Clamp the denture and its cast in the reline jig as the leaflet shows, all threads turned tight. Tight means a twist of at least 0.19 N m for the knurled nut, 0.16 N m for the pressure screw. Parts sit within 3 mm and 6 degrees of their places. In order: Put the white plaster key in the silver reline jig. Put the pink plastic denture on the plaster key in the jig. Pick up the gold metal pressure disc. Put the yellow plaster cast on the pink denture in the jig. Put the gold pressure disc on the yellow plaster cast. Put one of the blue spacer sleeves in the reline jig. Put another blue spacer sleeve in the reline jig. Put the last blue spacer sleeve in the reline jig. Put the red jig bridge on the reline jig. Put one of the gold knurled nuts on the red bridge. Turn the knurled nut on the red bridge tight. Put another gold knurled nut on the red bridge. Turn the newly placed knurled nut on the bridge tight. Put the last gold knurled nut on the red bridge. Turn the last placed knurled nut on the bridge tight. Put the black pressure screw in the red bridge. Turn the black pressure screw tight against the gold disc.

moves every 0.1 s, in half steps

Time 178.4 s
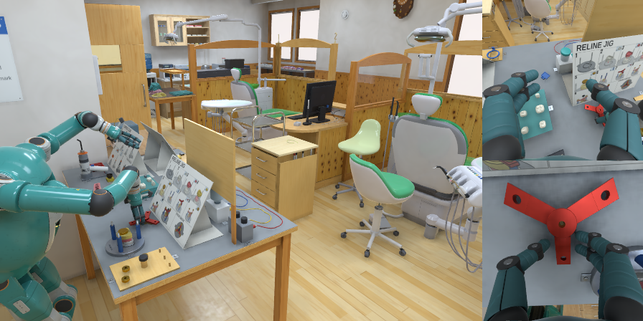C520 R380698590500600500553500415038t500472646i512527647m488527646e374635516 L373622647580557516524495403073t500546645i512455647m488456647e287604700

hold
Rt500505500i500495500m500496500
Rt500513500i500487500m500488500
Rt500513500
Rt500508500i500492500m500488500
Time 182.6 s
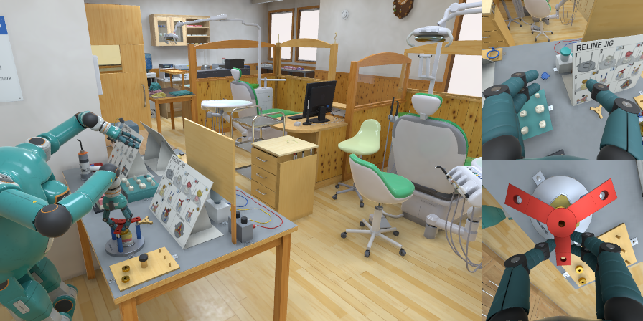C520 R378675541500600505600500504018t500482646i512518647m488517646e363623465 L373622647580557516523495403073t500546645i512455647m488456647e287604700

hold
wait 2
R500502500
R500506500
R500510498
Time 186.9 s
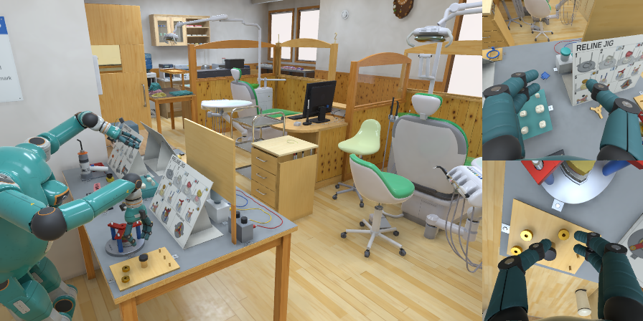C520 R402680525499600500552500586034t500474646i512525647m488525647e361624463 L373622647580557516523495403073t500546645i512455647m488456647e287604700

R514510489500482498500
hold
R502500500500498500500
hold
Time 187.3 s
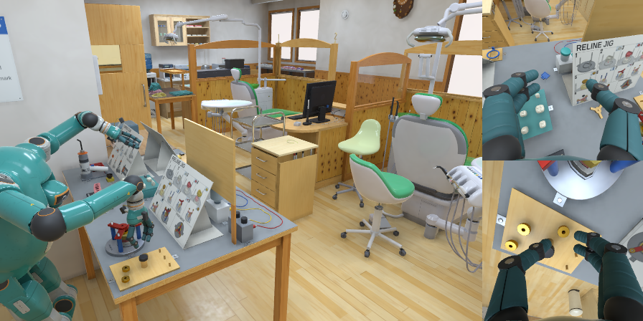C520 R403681524500600500547500588034t500474646i512525647m488525647e361624462 L373622647580557516523495403073t500546645i512455647m488456647e287604700

hold
hold
R502518498t500499500i500501500m500502500
R504538497498500498500
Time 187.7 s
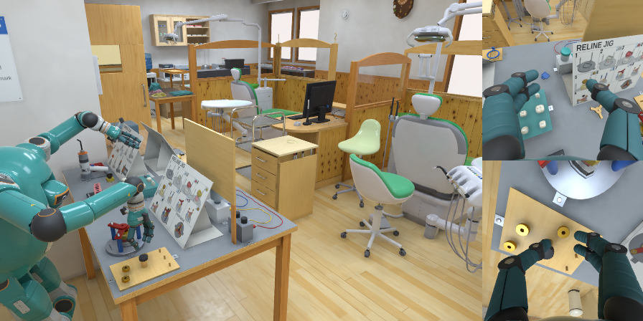C520 R403684524499600500547500588035t500473646i512526647m488526647e361625462 L373622647580557516524495403073t500546645i512455647m488456647e287604700

R504556497m500501500
R502562500
R500554500i500500499
R500534500
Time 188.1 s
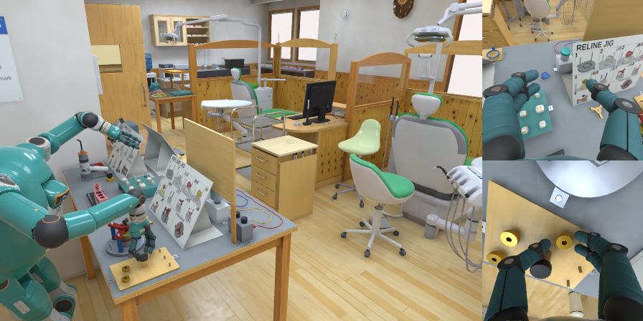C520 R403695523500600499547501588036t500473646i512526647m488526647e361631463 L373622647580557516523495403073t500546645i512455647m488456647e287604700

R500516500
hold
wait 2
R502500500t500509500i500492500m500492500
R504500497t500513500i500489500m500488500
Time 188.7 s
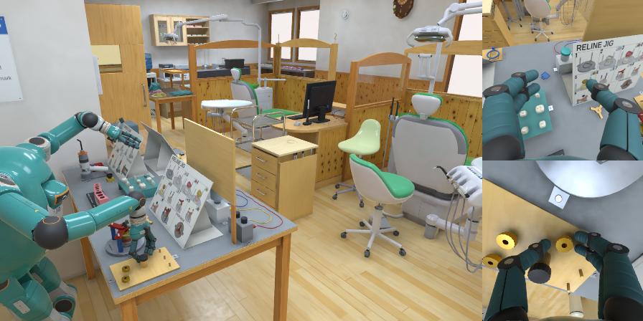C520 R404697523500600499547501588034t500474646i512525646m488525647e361632463 L373622647580557516523495403073t500546645i512455647m488456647e287604700

R504500499t500513500i500489500m500488500
Rt500506500i500495500m500495500
Rt500503498i500499499
R500500500t500508496i500495498m500495498
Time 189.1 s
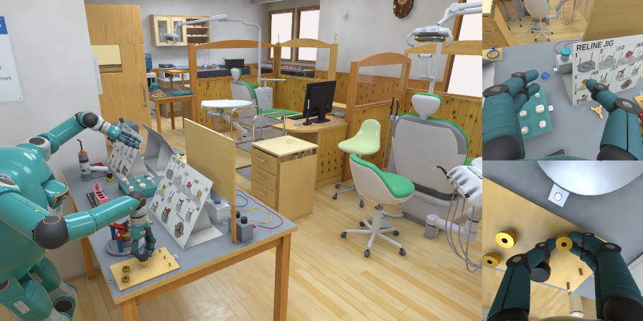C520 R404697523500600499547501588018t500482647i512518647m488517647e361632463 L373622647580557516524495403073t500546645i512455647m488456647e287604700

Rt500513494i500492497m500491496
Rt500514495i500490497m500490496
Rt500511496i500491497m500491497
R500496500t500509497i500493498m500493498
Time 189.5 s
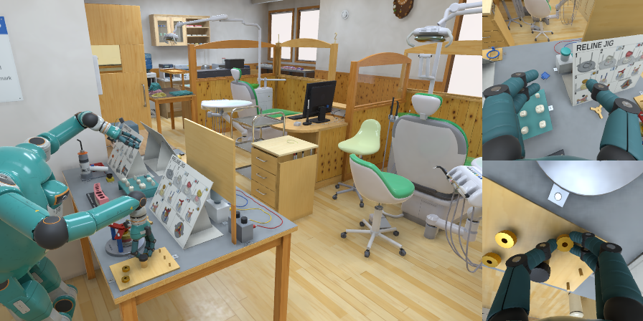C520 R404697523500600499547501588016t500484645i512518646m488517647e361632463 L373622647580557516523495403073t500546645i512455647m488456647e287604700

R500482500
R500462500500498500500
R497436505500486500500e502464498
R494418513500468500500
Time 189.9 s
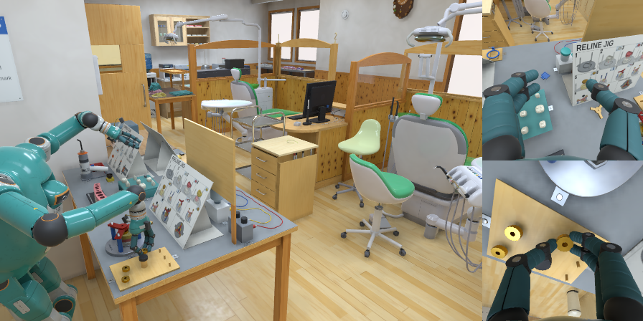C520 R404689524500600499543500590016t500484645i512518647m488517647e361627463 L373622647580557516523495403073t500546645i512455647m488456647e287604700

R490416524500444500500
R486426533498424502500
R484442535498414502500i500492497m500492497
R485458537498412500500t500511496i500491497m500491497
